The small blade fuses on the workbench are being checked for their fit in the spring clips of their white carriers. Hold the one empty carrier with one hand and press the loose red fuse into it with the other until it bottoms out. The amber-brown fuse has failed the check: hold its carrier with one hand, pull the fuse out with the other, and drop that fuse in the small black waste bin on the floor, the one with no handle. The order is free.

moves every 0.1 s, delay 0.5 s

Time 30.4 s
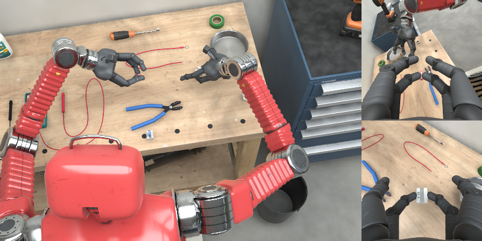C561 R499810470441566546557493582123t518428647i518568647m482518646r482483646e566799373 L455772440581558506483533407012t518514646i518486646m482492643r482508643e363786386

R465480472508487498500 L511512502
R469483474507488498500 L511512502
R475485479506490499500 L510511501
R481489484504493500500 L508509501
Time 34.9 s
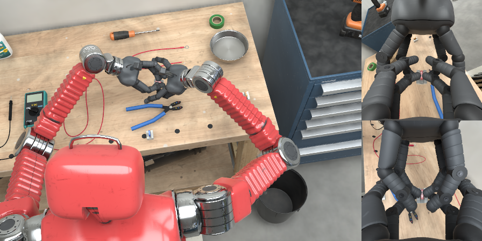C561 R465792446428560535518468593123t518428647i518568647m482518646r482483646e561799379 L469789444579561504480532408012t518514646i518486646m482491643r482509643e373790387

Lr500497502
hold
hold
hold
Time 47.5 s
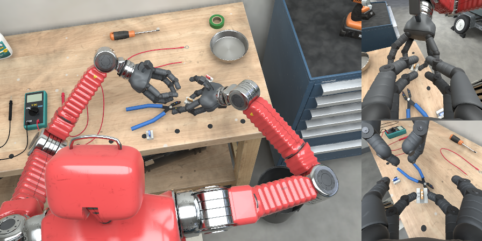C561 R491802435427560533542500591121t518429648i518567647m482518646r482483646e582792354 L480788432584549478475500403012t518515647i518486646m482485647r482514647e383793387

L502501499
hold
hold
hold
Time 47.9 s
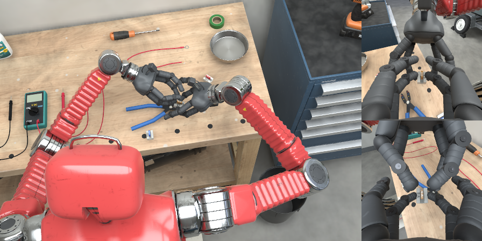C561 R482800431422558521526499597121t518429648i518567647m482518646r482483646e578795360 L483791431584549478475500403012t518515647i518486646m482485647r482514647e384794387

L502501498
L503504497500499500500e504506497
L504506496
L504507496
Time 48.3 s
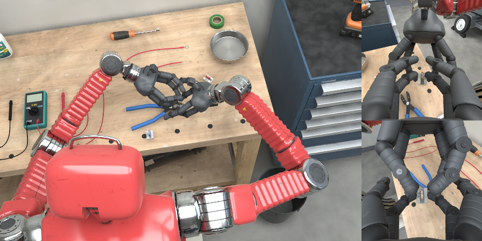C561 R482801431422559521525499597121t518429648i518567647m482518646r482483646e577795360 L484792431584549478475500403012t518515647i518486646m482485647r482514647e385794387

L503507498
L501507499
L500505499
L499503499
hold
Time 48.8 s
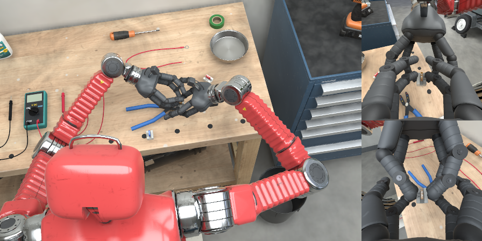C561 R482801431422558521525499597121t518429648i518567647m482518646r482483646e578795360 L485793430584549479476500403012t518515647i518486646m482485647r482514647e385796385

L500501500
hold
L500500499
Lm500510498r500490498
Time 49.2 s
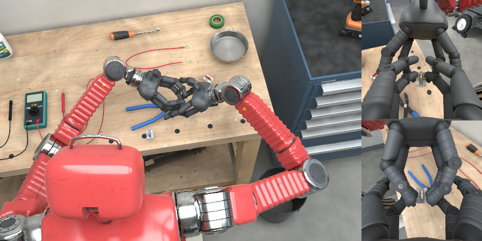C561 R482801431422559521525499597121t518429648i518567647m482518646r482483646e578795360 L485797430585549479476500403012t518515647i518486646m482485647r482514647e386797385

Lm500519491r500481491
Lm500519491r500481491
Lm500511493r500482490
Lm500518490r500482490
hold
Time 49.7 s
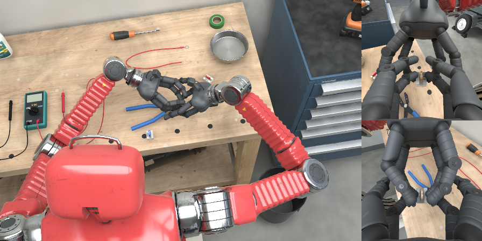C561 R482801431422558521525499597121t518429648i518567647m482518646r482483646e577795360 L485797430585549479476500403012t518515647i518486646m482486647r482514646e386798384

Lm500519490
hold
hold
hold
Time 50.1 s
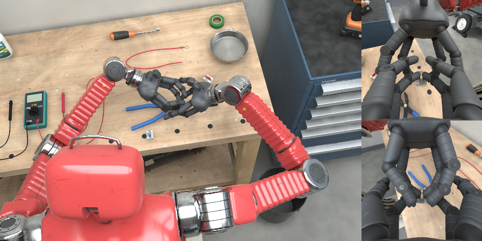C561 R482801431421558521525499597121t518429648i518567647m482517646r482483646e577795360 L485797430584549479476500403012t518515647i518486646m482491645r482507644e386798384

hold
hold
L499499500
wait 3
L500497499
L500496499
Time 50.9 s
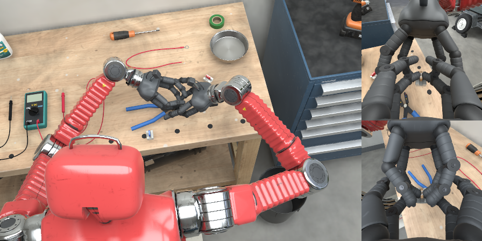C561 R482801431422558521525499597121t518429648i518567647m482518646r482483646e577795360 L485797430584549479476500403012t518514646i518486646m482491644r482507644e386798384

L500495499
L500494499
L501492499
L501491499
L501493499
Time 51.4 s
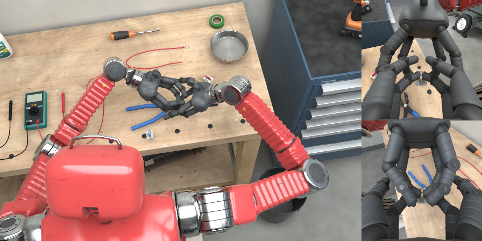C561 R482801431422558521525499597121t518429648i518567647m482518646r482483646e577795360 L485797430584549479476500403012t518514646i518486646m482491644r482507644e386798384

L501494499
L500496499
L500497499
hold
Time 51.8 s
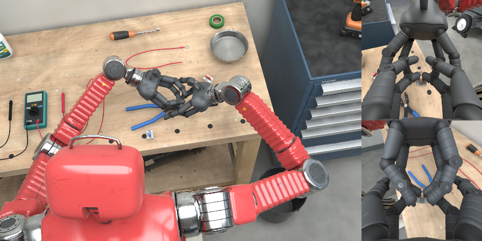C561 R482801431422559521525499597121t518429648i518567647m482518646r482483646e578795360 L485795430584549479476500403012t518514646i518486646m482491644r482507644e386797385

hold
R503504498 L498495500
R508508498500501500500 L494490501
R519507501500506500500 L490484501
